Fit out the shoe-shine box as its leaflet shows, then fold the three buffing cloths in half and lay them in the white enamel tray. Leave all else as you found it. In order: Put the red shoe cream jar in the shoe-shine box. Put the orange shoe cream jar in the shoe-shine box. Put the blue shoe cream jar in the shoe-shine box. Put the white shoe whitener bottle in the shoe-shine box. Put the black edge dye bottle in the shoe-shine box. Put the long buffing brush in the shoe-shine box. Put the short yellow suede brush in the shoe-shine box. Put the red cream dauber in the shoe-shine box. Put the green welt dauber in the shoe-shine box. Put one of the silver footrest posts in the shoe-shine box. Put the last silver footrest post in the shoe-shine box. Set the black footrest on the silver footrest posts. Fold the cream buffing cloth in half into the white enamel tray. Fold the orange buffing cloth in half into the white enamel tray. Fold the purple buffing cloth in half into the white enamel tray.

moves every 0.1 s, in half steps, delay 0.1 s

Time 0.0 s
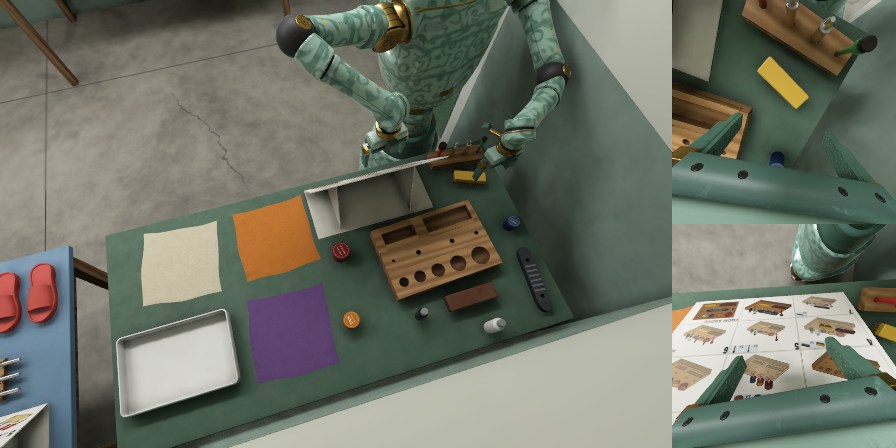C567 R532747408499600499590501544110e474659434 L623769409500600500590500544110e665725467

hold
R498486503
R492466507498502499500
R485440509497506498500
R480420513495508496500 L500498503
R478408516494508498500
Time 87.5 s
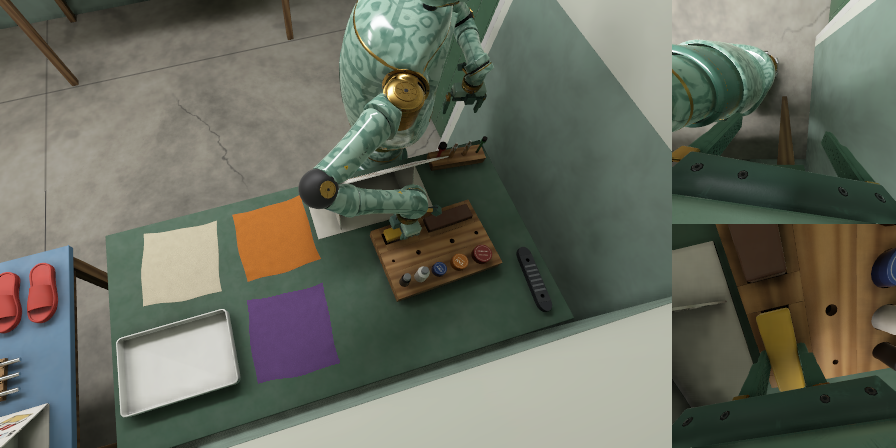C567 R549783360500600500533500406037e488691350 L614792489500600500600500506110e613749561

R499510502e513494490
R500512500e510496490
R500510500e512498491
R500510500e512498491
R500510500e516496489
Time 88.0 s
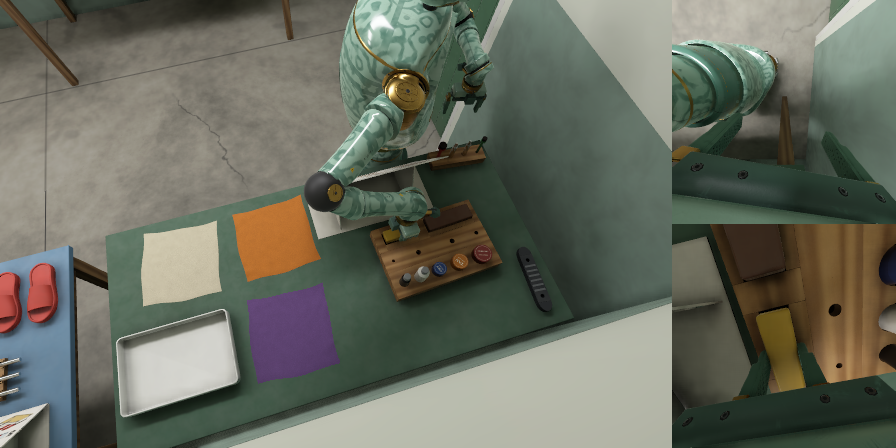C567 R549786360500600500533500405037e491689348 L614792489500600500600500506110e613749561

R500512500e516498489
R499512502e516496489
R499510502e512496491
R500510500e512498491
hold
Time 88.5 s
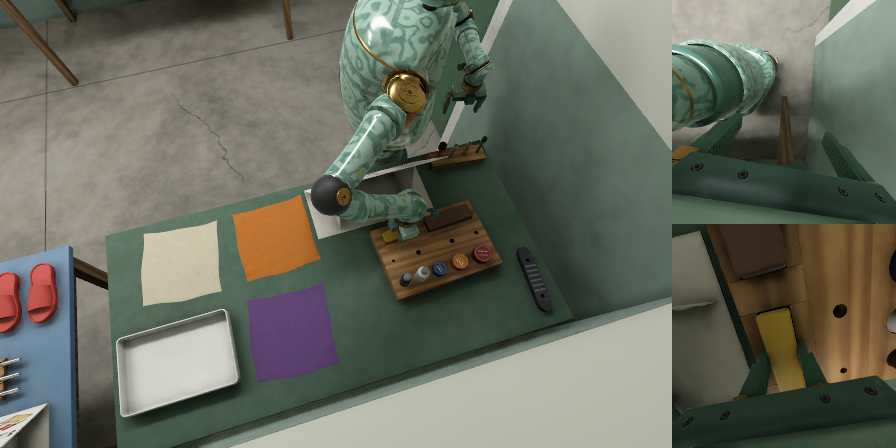C567 R549789360500600500533500405037e495688345 L614792489500600500600500506110e613749561

R500500500500500500500
hold
R500500500501500498500
hold
hold
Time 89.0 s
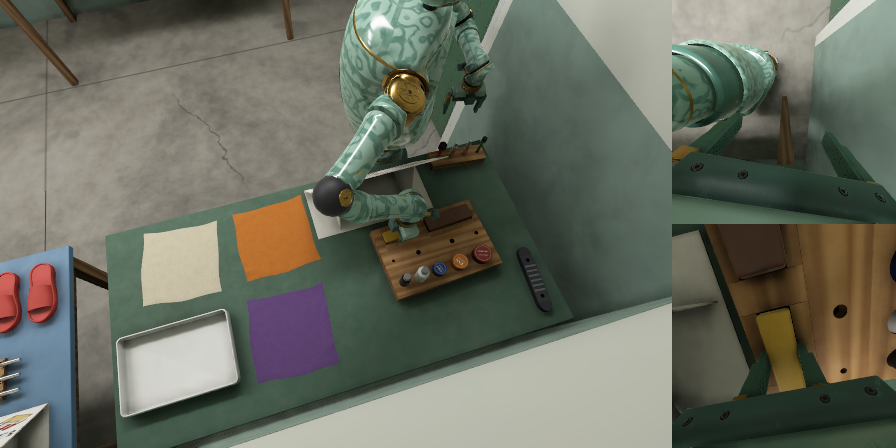C567 R549789360500600499533500405037e495688345 L614792489500600500600500506110e613749561

hold
R500500500500500500517
hold
hold
R500500500501500498500
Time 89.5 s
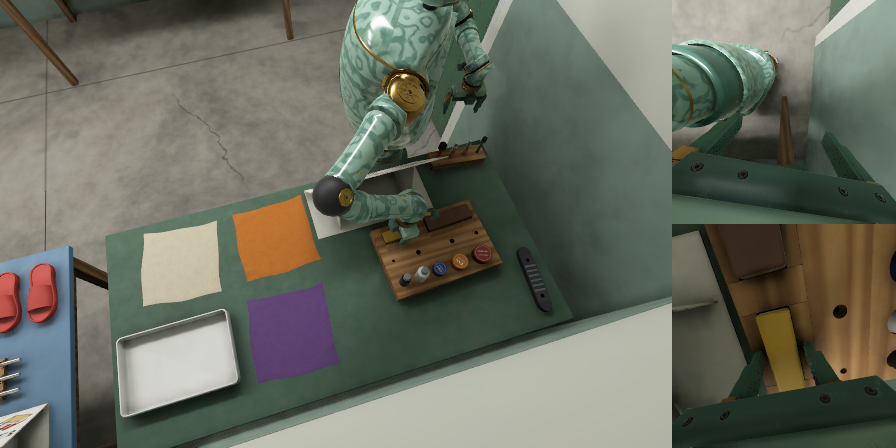C567 R549789360500600500533500405054e495688345 L614792489500600500600500506110e613749561

hold
hold
hold
R500484500
R502462501
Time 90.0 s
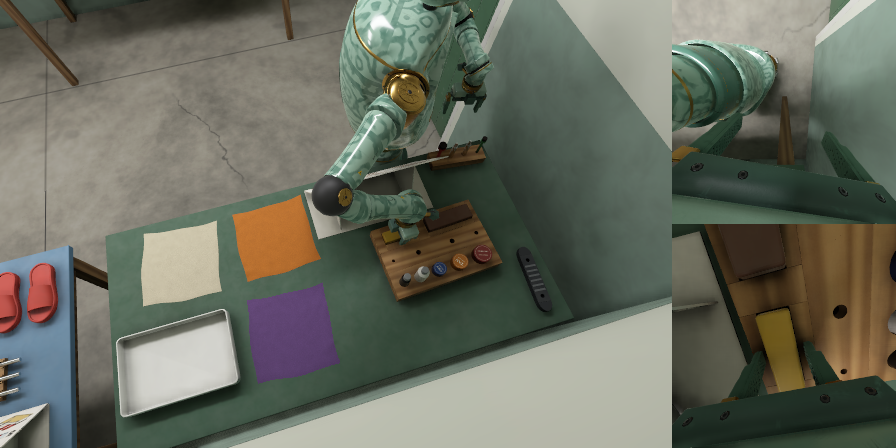C567 R549789360500600500533500405054e495688345 L614792489500600500600500506110e613749561

R522450497499500502500
R550450491
R576458483499500504500
R587462479499502504500
R591464480499502504500
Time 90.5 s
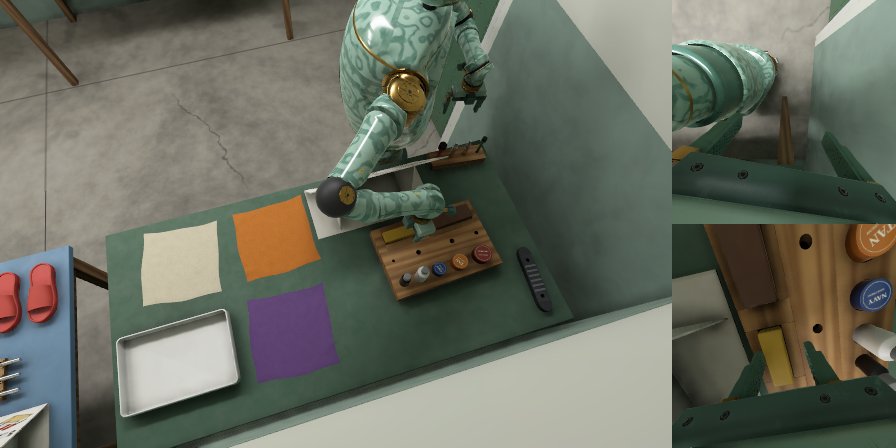C567 R560777358498600499532500405054e497687343 L614792489500600500600500506110e613749561

R592466482499502504500
R590472498498502506500
R584478519498502506500
R580484541498504506500
R578488553498504506500
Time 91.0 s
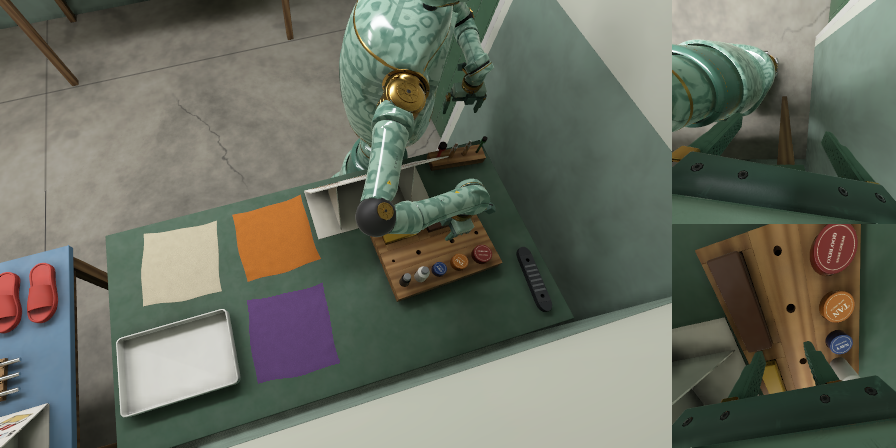C567 R583770358494600499530501405054e520693334 L614792489500600500600500506110e613749561

R579492558497504508500e621512490
R578492560497506508500
R578490560498506506500
R576492561498504506500
R571492562498504506500
